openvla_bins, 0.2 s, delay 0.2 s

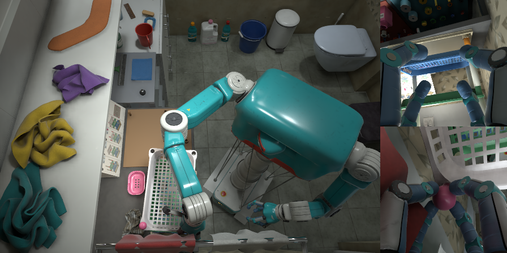R 1 349 838, -8 60 80, 87 -35 35, 21, tips 0 -17 123, 18 0 122, 0 18 123, -17 0 122. L 270 382 1058, -66 31 69, 39 92 -4, 50, tips 0 32 123, 32 0 123, 0 -32 123, -32 0 123. Base. Camera 1316, 1 -42 -91

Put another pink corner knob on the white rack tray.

129 132 134 128 128 128 12 128 128 128 128 128 128 128 128 128 128 128 128 128 128 128 128 128 128 102 128 128 128 128 128 128 128 128 128 128 128 128 128 128 128
